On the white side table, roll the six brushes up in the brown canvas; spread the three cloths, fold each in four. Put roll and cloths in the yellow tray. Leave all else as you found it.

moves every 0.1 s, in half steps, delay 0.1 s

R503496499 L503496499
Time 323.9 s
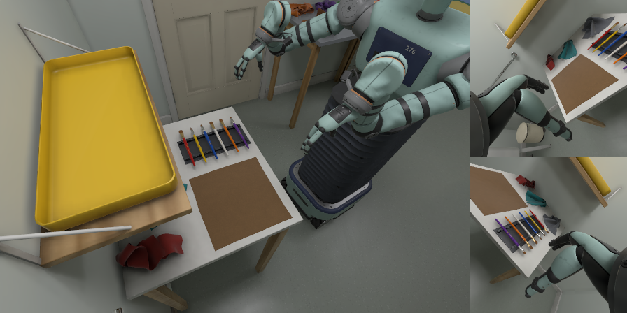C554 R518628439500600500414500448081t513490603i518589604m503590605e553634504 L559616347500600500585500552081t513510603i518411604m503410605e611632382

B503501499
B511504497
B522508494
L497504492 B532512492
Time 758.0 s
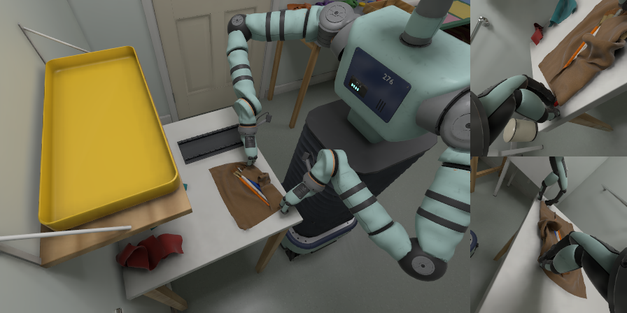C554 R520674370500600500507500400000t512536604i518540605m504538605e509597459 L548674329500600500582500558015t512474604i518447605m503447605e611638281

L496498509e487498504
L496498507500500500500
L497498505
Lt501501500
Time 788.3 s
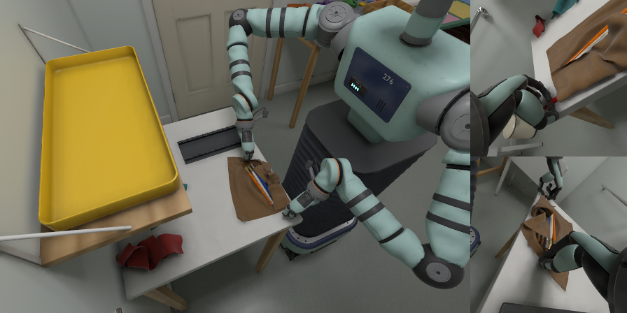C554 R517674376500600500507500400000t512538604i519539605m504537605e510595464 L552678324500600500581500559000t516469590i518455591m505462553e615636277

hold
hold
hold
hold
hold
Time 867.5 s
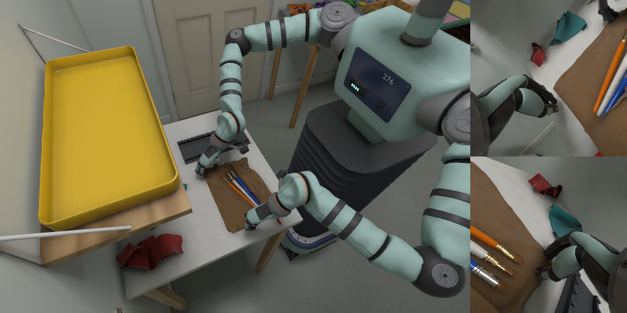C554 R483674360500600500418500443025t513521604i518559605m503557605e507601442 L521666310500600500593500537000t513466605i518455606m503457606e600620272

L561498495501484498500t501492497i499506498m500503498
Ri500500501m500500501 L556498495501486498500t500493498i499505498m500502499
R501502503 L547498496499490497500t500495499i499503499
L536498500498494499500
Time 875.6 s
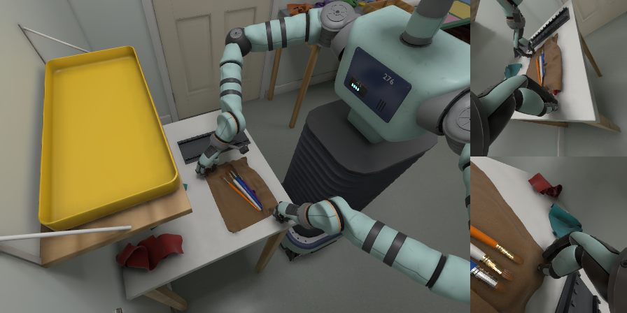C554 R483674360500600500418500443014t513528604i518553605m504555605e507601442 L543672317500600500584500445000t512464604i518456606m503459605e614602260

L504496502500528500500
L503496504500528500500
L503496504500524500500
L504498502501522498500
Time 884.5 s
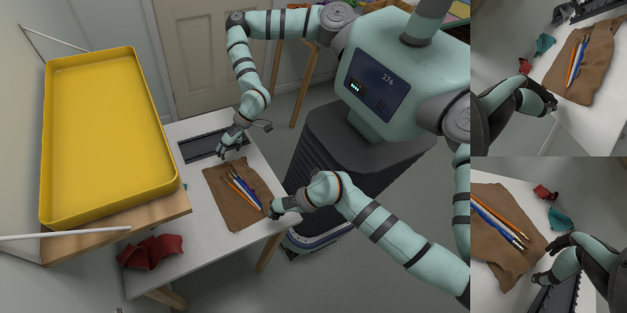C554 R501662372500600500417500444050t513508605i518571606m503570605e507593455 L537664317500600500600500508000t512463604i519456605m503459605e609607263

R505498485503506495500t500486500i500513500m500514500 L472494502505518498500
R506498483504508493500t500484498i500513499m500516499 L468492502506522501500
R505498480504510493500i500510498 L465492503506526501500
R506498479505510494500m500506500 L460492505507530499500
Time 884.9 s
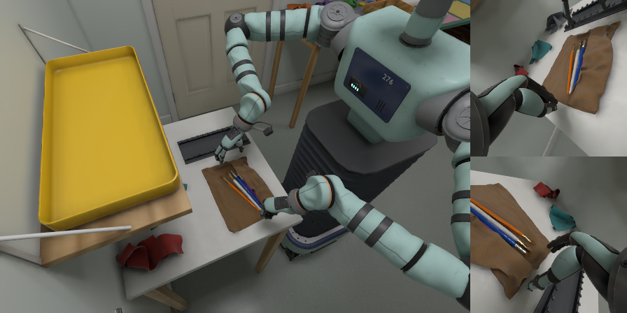C554 R502662369504600502415505448076t513495605i518584606m503584606e506594450 L531663317501600503600499494000t512463604i519456605m503459605e606605263

R507498477505510494500 L457492505507530499500
R509498478504510493500i500501500 L456492507507530499500
R509498478504510493500 L456492507507532499500t500497499
R509500478503508495500 L458492508507532499500
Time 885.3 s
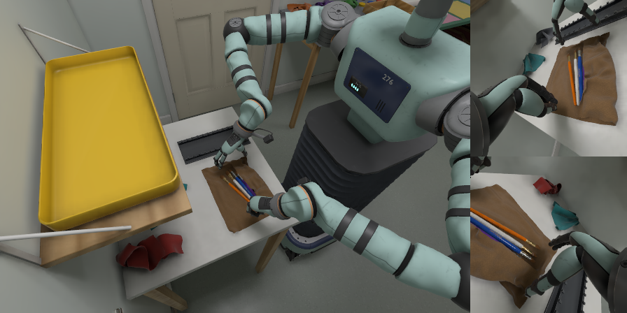C554 R503662364510599505411511455081t513490603i518589604m503590605e506594443 L521662318504600508596499471000t512463604i519456605m503459605e600602264

R510500480502504496500 L462494510505530498500
R509498482501502498500 L462494513505528498500
R508498484500502500500 L465496516505526498500
R511500483 L469498518504526497500
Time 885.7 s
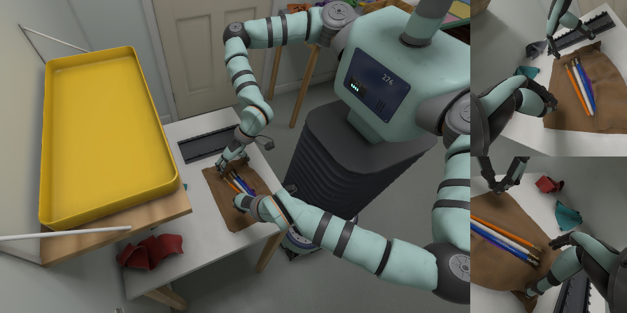C554 R505663359514599507410515459081t513489603i518589604m503590606e506594437 L512662320508599512587499450000t512463604i519456605m503459605e591601268

R511502483 L468502520504528497500
R511502483 L466504523505530498500
R510502485 L466506528504530496500
R510502485 L466506528504528496500
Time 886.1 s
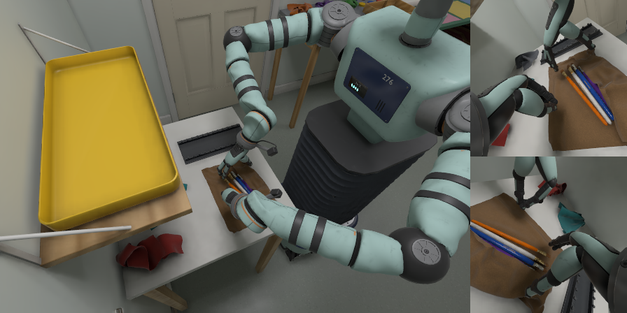C554 R507664355514599507410515460081t513489603i518589604m503590606e506595432 L504663325513598514574500432000t512463604i519456605m503459605e582605276

R510502485 L469506527504526497500i499503499
R510502485 L471508526502526496500
R508504488 L475508523502522496500
R507504490 L479508521501516498500
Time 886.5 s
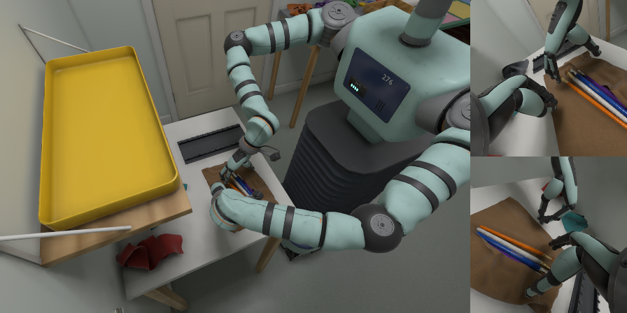C554 R509665351514599507410515460081t513489603i518589604m503590606e507597428 L497665330520597513558500418000t512463604i518456605m503459605e570608290

R505504494 L486510515501512498500
R504504496 L492508512500508500500
R505506498 L499510506
R504506500 L503510504
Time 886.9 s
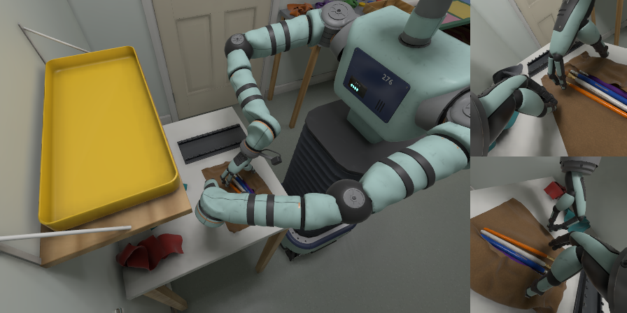C554 R509666349514599506410515460081t513489603i518589604m503590606e508598426 L493668334523597513549500413000t512463604i518456606m503459605e563609303

R502508501 L504512502500500500500
R502510501 L504514502
R502510501 L504514502t500498499i500502499
R502508501 L504512502
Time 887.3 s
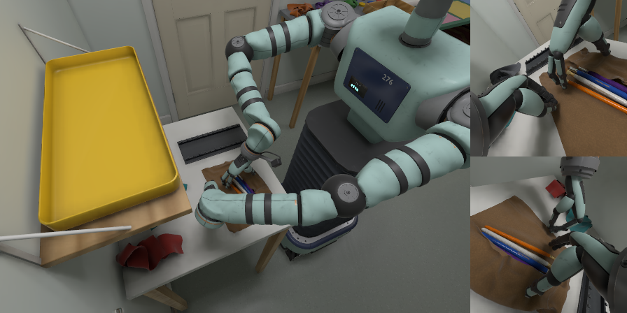C554 R510669349513599506410515460081t513489603i518589604m503590606e508600426 L493671334523597513549500413000t512463604i518456606m503459605e562610306

R504506502 L504508502
R504506502 L505504503
R505502503 Lt500496499i500504499m500502500
R505500503
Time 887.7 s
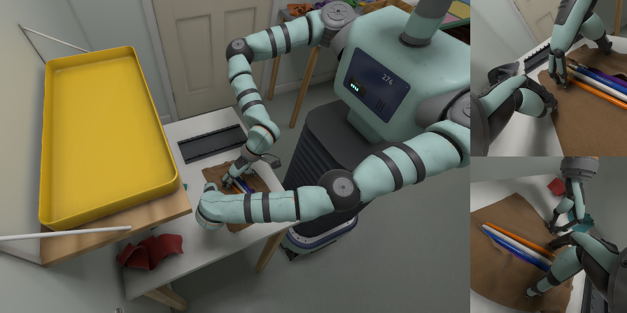C554 R510671349514599506410515460081t513489603i518589604m503590606e508601426 L492674334523597513549500413000t512464603i518456605m503460604e561611310

R509498504499500502500 Lt501495499i499504499
R513498504
R513498504498500504500
R513498504497500505500 Lt501494498i499504498
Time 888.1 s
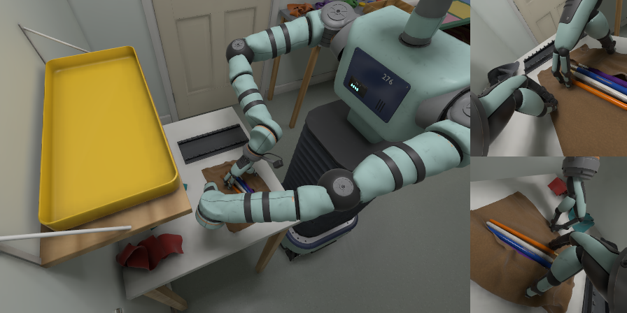C554 R512672350513599506410514460081t513489603i518589604m503590606e508602426 L492674334522597513549500413000t512463604i518457606m503461604e561611310

R511500505498500504500
R509500504498500504500t500501501i500499501m500499500
R508500502496500507500e502500496 Lt501495499
R506502501496500512500
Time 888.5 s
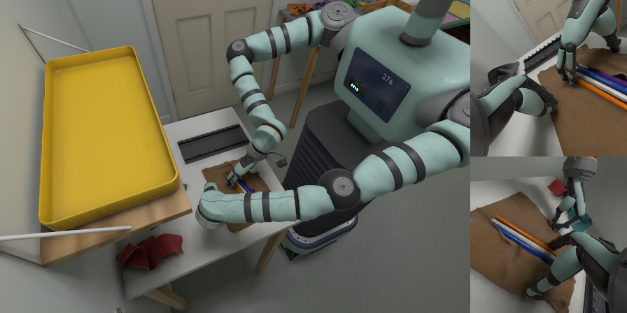C554 R514672351509599504409510459081t513489603i518589604m503590606e509603427 L492674334522597513549500413000t512463604i518457605m503461604e561611310

R504504502496500512500
R505504503495500511500
R504502500495500511500
R504502500496500509500
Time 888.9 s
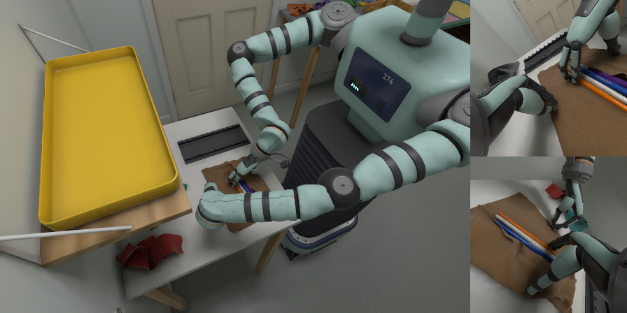C554 R514673351501600501409501459081t513491604i518586605m503589605e509604427 L492674334522597513549500413000t512463604i518456605m503461604e561611310

R502500501497500505500
R502498501
hold
hold
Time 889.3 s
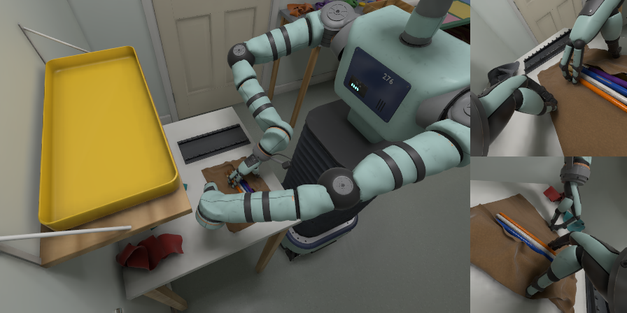C554 R514674351497600498409496459081t513490604i518586605m503589605e509605427 L492674334522597513549500413000t512463604i518456605m503461604e561611310

hold
hold
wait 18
Rt500502501i500501500
R504498502499500502500t500503501
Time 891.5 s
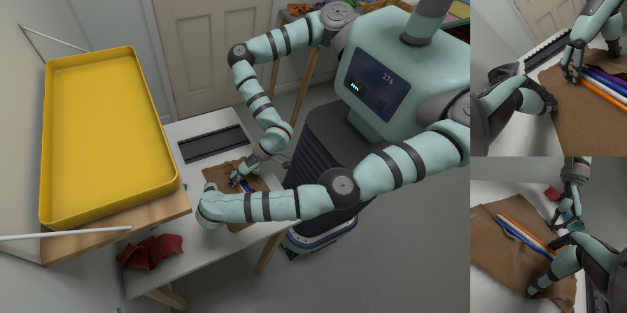C554 R514674351497600498409497459081t513491604i518586605m503589605e509605427 L492674334522597513549500413000t512463604i518456605m503461604e561611310

R507498504t500505501i500499500m500499500
Ri500496500m500496500
R506498501
R506498501t500504500i500496500m500496500
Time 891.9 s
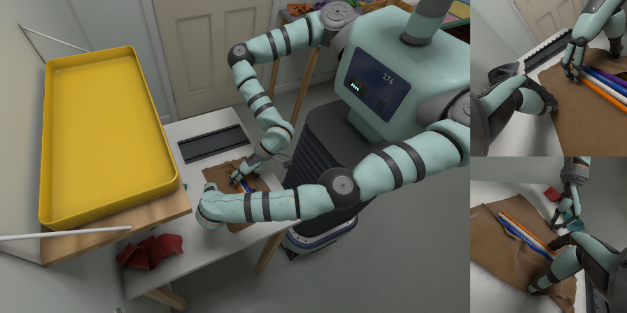C554 R515674352496600498409496459078t513494604i518584605m503587605e510606427 L492674334522597513549500413000t512463604i518456605m503461604e561610310

R505498503501500503500i501500500m500496500
R505498503t500504500i500501500m500495500
R506498501499500502500i500501500m500495500
R506498501i500497500m500499500
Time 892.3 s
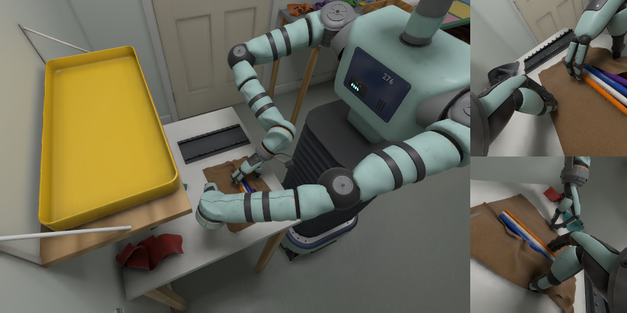C554 R516674352495600498409495459072t513498604i518583605m503582605e510606427 L492674334522597513549500413000t512463604i518456605m503461604e561611310

R505498503t500504501i500495501
R505498503t500504501m500499500
R505498503499500502500t500504500i500497500m500499500
R505500503
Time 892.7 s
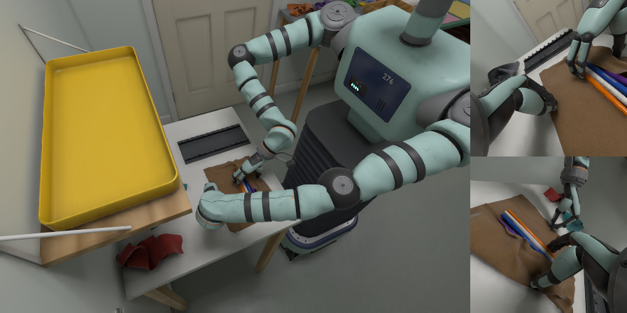C554 R517673353495600498409494459066t513501605i518580606m503581605e510606427 L492674334522597513549500413000t512463604i518456605m503461604e561610310

R505500503t500502500i500498500
Rt500502500i500497500m500499500
R504500500t500502500i500497500m500498500
Rt500502500
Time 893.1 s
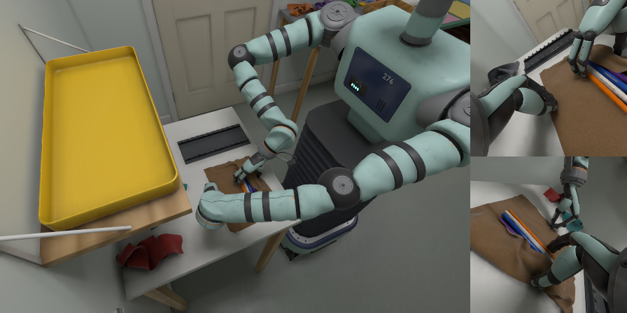C554 R518673353495600498409494459063t513504605i518578605m503580605e510607427 L492674334522597513549500413000t512463604i518456605m503461604e561610310

Rt500502500i500497500m500498500
R500500500t501502500m500498500
Ri500497500m500498500
Rt501503500m500498500
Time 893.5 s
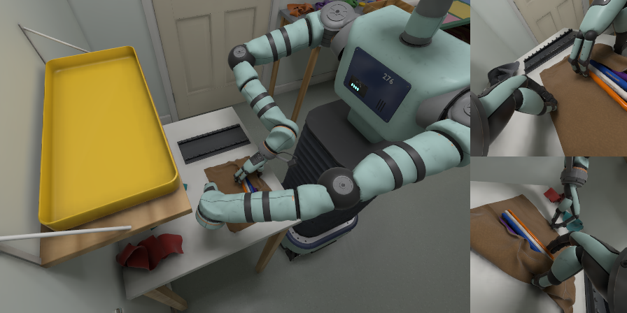C554 R518673353495600498409494459059t512505605i518576605m503578605e510607427 L492674334522597513549500413000t512463604i518456605m503461604e561611310

Ri500497500
Rt500504500m500498500
Ri500497500
Rt500504500i500497500m500498500
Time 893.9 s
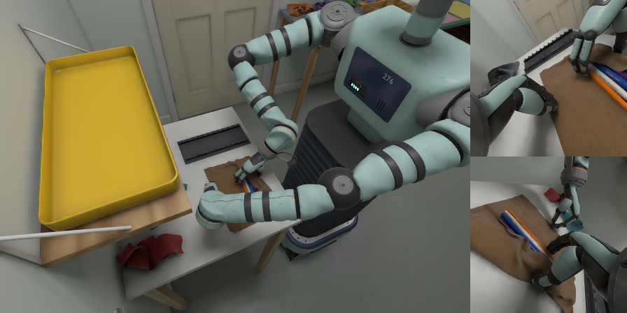C554 R518673353495600498409494459056t512506605i518574605m503576605e510607427 L492674334522597513549500413000t512463604i518456605m503461604e561611310

Ri500497500
Rt500499500i500499500m500498500
hold
Rt501498500
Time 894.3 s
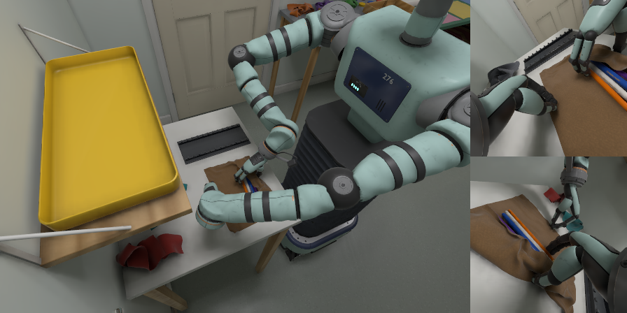C554 R518673353495600498409494459054t512507605i518573605m504574605e510607427 L492674334522597513549500413000t512463604i518456605m503461604e561611310

hold
Rt501498500
hold
hold
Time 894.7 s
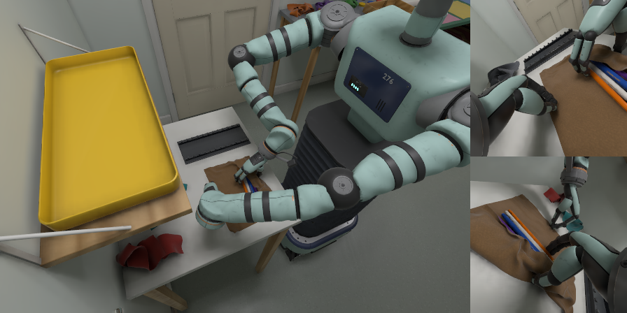C554 R518673353495600498409494459055t513506604i518573605m504573605e510607427 L492674334522597513549500413000t512463604i518456605m503461604e561611310

Ri500499501
hold
hold
hold
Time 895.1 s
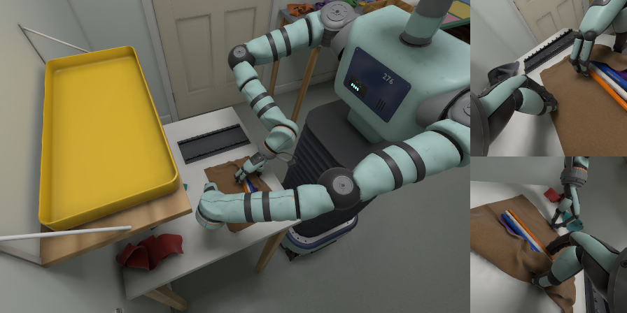C554 R518673353495600498409494459055t513506604i518573606m504573605e510607427 L492674334522597513549500413000t512463604i518456605m503461604e561611310

hold
hold
hold
Ri501499499
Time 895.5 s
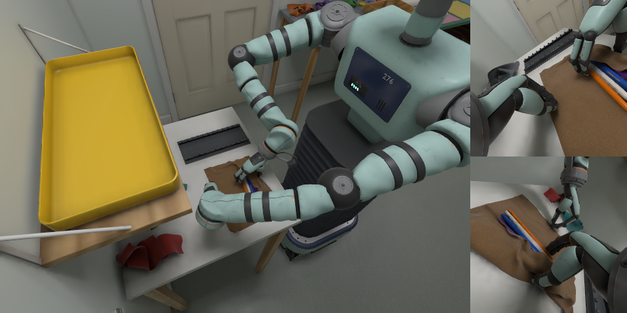C554 R518673353494600498409494459055t513506604i518573606m504573605e510607427 L492674334522597513549500413000t512463604i518456605m503461604e561611310

hold
hold
hold
Ri500499500
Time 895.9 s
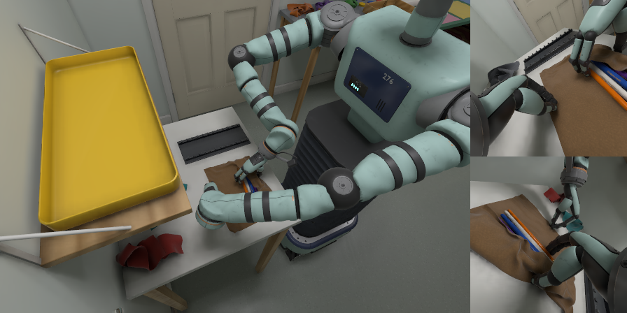C554 R518673353495600498409494459055t513506604i518573605m504573605e510607427 L492674334522597513549500413000t512463604i518456605m503461604e561611310

Ri499499500
hold
hold
Rt500499500
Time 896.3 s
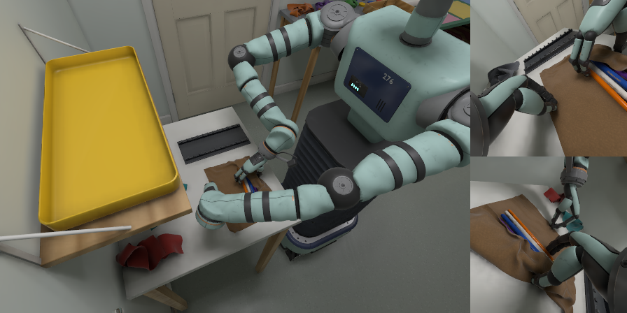C554 R518673353495600498409494459055t513506604i518573605m504573605e510607427 L492674334522597513549500413000t512463604i518456605m503461604e561611310

hold
hold
hold
Ri500500501
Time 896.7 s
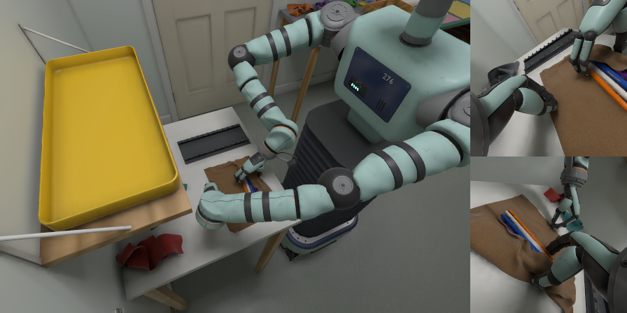C554 R518673353495600498409494459055t513506604i518573605m504573605e510607427 L492674334522597513549500413000t512463604i518456605m503461604e561611310

hold
hold
Ri500499500
hold
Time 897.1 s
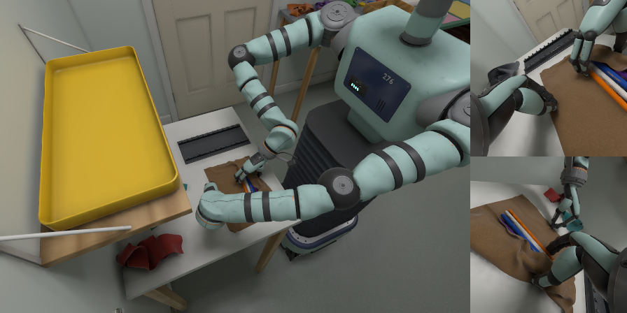C554 R518673353495600498409494459055t513506604i518574606m504573605e510607427 L492674334522597513549500413000t512463604i518456605m503461604e561611310

hold
Ri500499500
hold
hold
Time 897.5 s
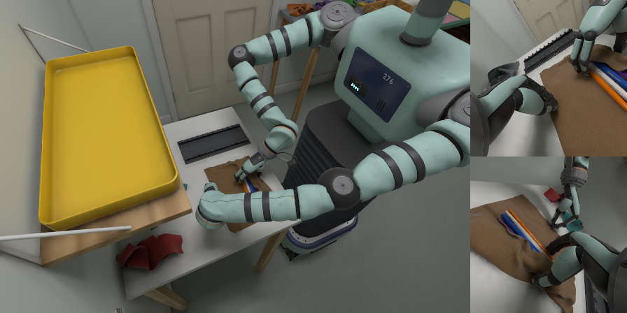C554 R518673353495600498409494459055t513506604i518573606m504573605e510607427 L492674334522597513549500413000t512463604i518456605m503461604e561611310

hold
hold
hold
Ri501499499
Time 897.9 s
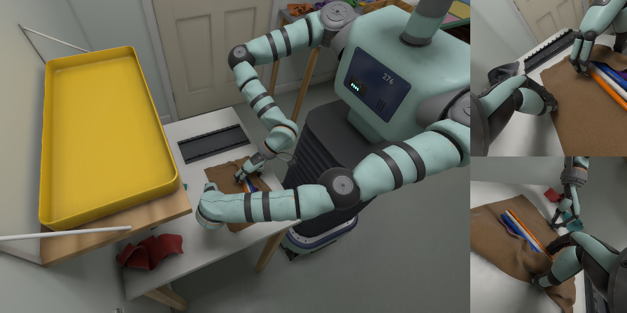C554 R518673353495600498409494459055t513506604i518573606m504573605e510607427 L492674334522597513549500413000t512463604i518456605m503461604e561611310

hold
hold
hold
Ri500499500
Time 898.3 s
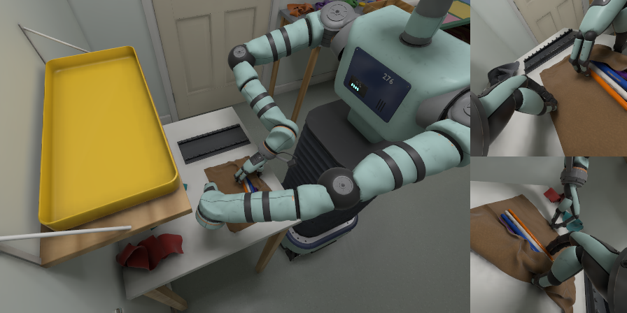C554 R518673353495600498409494459055t513506604i518573605m504573605e510607427 L492674334522597513549500413000t512463604i518456605m503461604e561611310

hold
hold
Ri499499501
hold
